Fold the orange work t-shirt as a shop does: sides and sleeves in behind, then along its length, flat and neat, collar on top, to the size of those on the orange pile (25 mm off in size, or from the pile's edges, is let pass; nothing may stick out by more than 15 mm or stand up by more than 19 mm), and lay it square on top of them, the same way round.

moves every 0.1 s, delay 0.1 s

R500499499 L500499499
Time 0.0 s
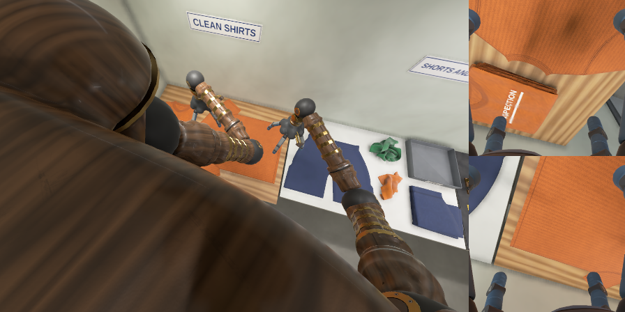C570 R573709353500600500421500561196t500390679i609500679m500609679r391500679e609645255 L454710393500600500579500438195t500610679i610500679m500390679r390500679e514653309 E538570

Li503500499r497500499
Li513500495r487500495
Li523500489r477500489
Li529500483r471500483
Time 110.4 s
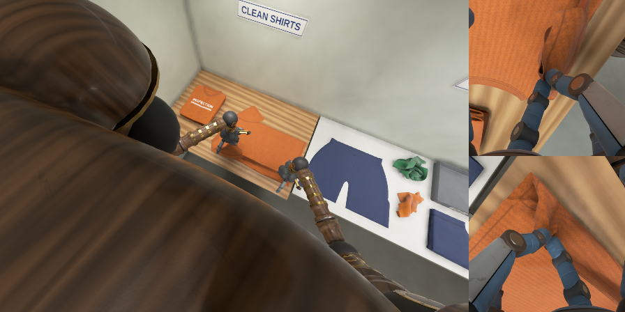C570 R584766308500600500411500546000t500494679i615500677m500511681r380500676e596663210 L493744364500600500565500424000t500511682i615500677m499494682r385500677e409659304 E538570

R502501503 L504505508500501500500
R502501502 L504504508
R503501502 L505504508501501500500
R502501502 L505504507501501500500
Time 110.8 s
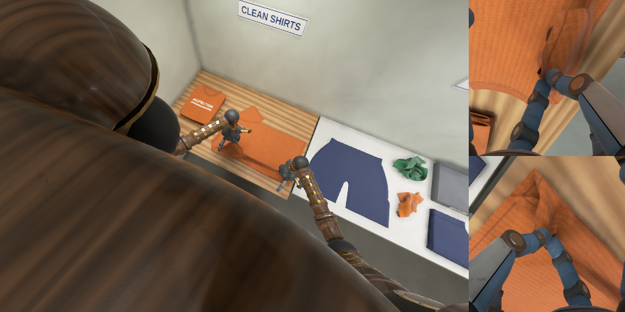C570 R585767310500600500411500546000t500494679i615500677m500511681r380500676e595664211 L495747368500600500564500423000t500511682i615500677m499494682r385500677e413660305 E538570

R501501502 L504505507501502500500
R501501502 L504505506
R502501502 L504505506e507502506
R502501501 L503504506500501500500
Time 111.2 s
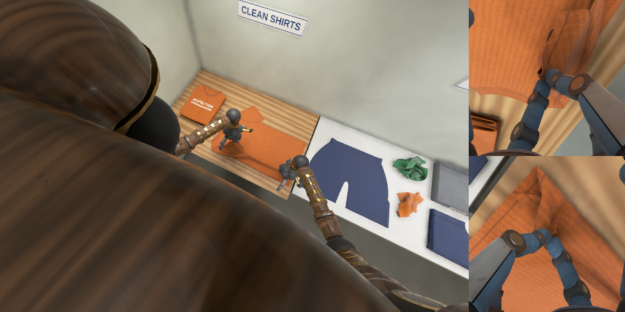C570 R586768311500600500411500546000t500494679i615500677m500511681r380500676e595664213 L497749372500600500563500422000t500511682i615500677m500494682r385500677e417662306 E538570

R501501501 L503504505
hold
R500500500
hold
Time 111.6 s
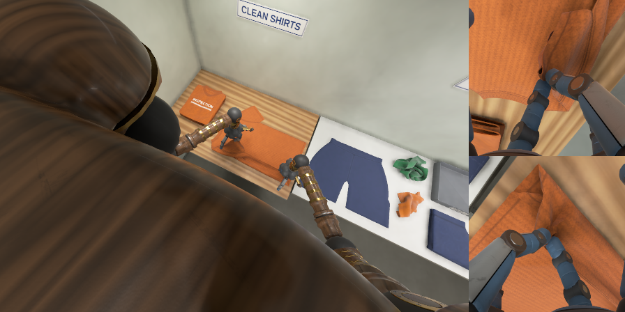C570 R586768312500600500411500546000t500494679i615500677m500511681r380500676e595664214 L498751373500600500562500421000t500511682i615500677m500494682r385500677e419662308 E538570

hold
hold
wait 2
L501499499
hold
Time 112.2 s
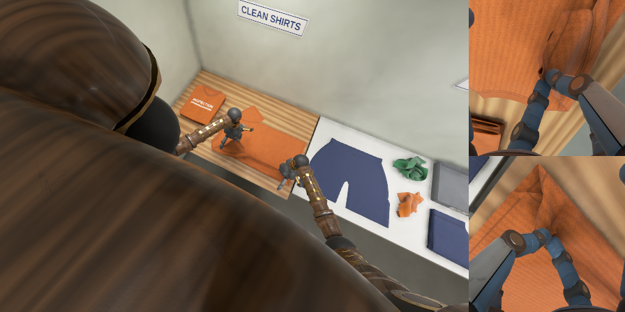C570 R586768312500600500411500546000t500494679i615500677m500511681r380500676e595664214 L498751374500600500562500422000t500511682i615500677m499494682r385500677e419662308 E538570

hold
hold
R500500499 L501501501
R501501500 L502503503500501500500
R501501501 L503504504
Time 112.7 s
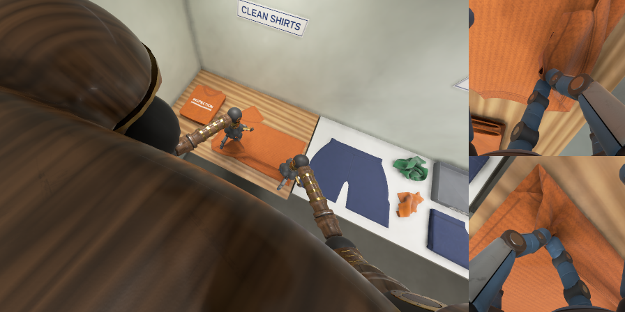C570 R586768313500600500411500546000t500494679i615500677m500511681r380500676e595664214 L499751374500600500562500421000t500511682i615500677m499494682r385500677e420662308 E538570

R501501502 L503504504
R501501501 L503504504500501499500
R501501501 L502504504
R501500501 L502503503501501500500
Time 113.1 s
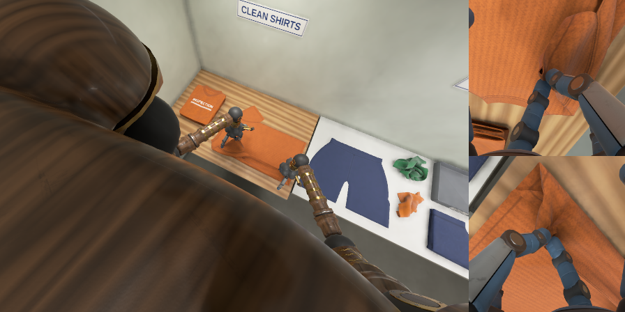C570 R587769313500600500411500546000t500494679i615500677m500511681r380500676e594664215 L500754376500600499561499421000t500511682i615500677m499494682r385500677e423663309 E538570

R501500500 L502502503
R501500500 L502502502
R501501500 L501502502
R501501500 L501502502500501500500
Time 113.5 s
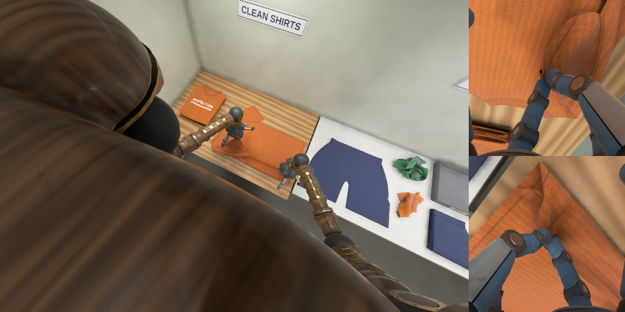C570 R587769314500600500411500546000t500494679i615500677m500511681r380500676e594664216 L501755378500600500560500420000t500511682i615500677m499494682r385500677e425664310 E538570

R500500500 L501502501
hold
hold
hold
hold
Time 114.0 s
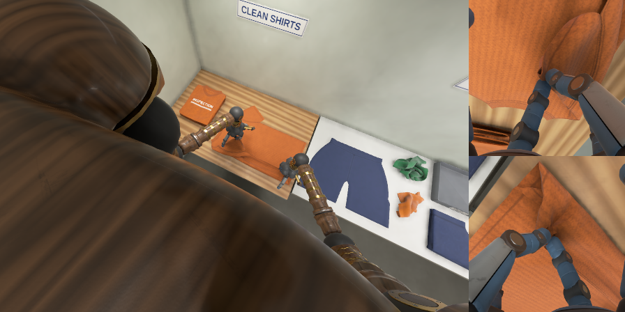C570 R587770315500600500411500546000t500494679i615500677m500511681r380500676e594664217 L501756379500600500560500420000t500511682i615500677m499494682r385500677e426664310 E538570

L500499499
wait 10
R500499499500500499500 L500500499501500500500
R500499499499500498500 L500500500
R500499499499500497500 L500500500502500501500
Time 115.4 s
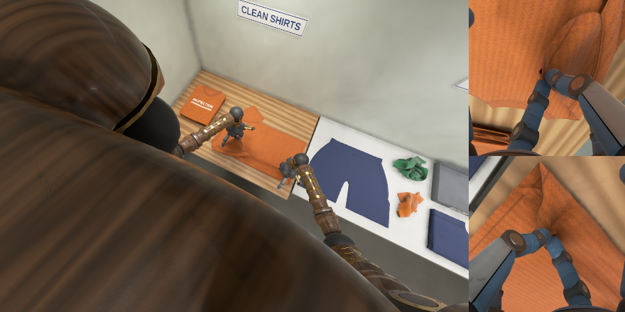C570 R587770315501600500411501546000t500494679i615500677m500511681r380500676e594664217 L501756379500600500560500420000t500511682i615500677m499494682r385500677e426664310 E538570

R500498499499500497500
R500498498498500497500 L501500500502501501500
R500498498498500496500 L501500500503501501500
R500498499498500495500 L501501500503500502500
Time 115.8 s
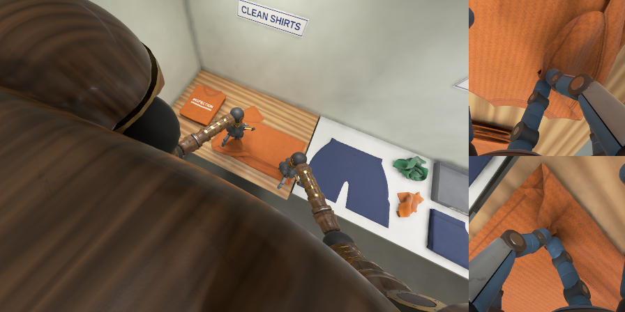C570 R587769315505600497411506546000t500494679i615500677m500511681r380500676e594664219 L502756380499600503559503419000t500511682i615500677m499494682r385500677e426664310 E538570

R500498499498500495500 L500501501503500502500
R501498499498500495500 L501501501503500501500e501499504
R500498499497500495500 L501501501503500501500
R500498498497500494500 L501501500503501502500
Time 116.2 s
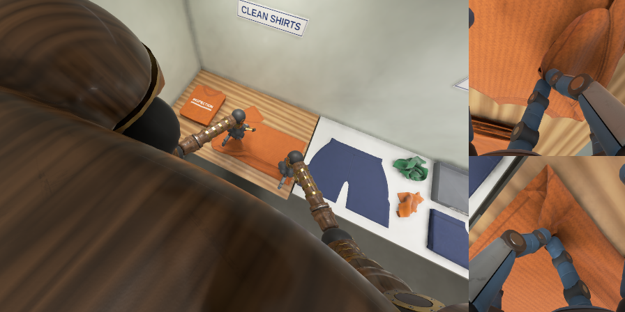C570 R588769315512599494412513545000t500494679i615500677m500511681r380500676e593664221 L502757381496600507559508420000t500511682i615500677m499494682r385500677e426664310 E538570

R499498499497500494500 L501501500504501502500
R500499499497500493500 L501501501504501502500
R500499498497500493500 L501501501504500502500
R500498498497500493500 L502501501504500502500
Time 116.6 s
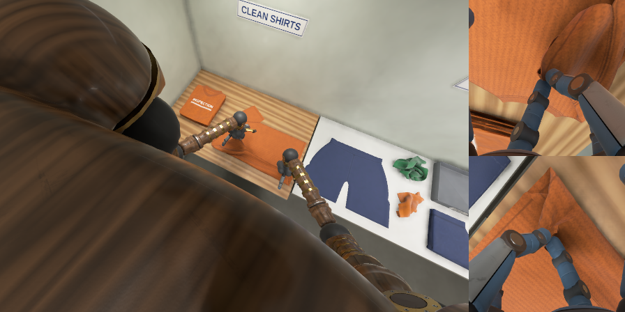C570 R588768314521597489414524544000t500494679i615500677m500511681r380500676e592663226 L502758382493599512558514419000t500511682i615500677m499494682r385500677e427664311 E538570

R500498499497500493500 L501501501504501502500
R500499499496500493500 L501502500504501502500
R500499499496500493500 L501502501504500502500
R500499499497500493500 L501502501504500502500
